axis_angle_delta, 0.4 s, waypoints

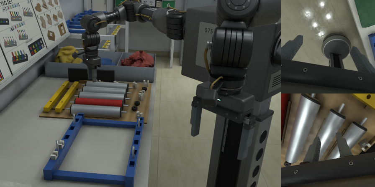R 209 -696 107, 0 0 -100, -12 -99 0, 36. L 564 287 333, 0 0 -100, 0 -100 0, 110. Base. Camera 1097 598 691, -64 -66 -39, -73 68 3

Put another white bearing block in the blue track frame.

right position: -6.6 -6.3 -0.7; rotation: -0.01 -0.01 1.00 25.9
left position: 0.0 0.0 0.0
base: 0.0 0.0 0.0
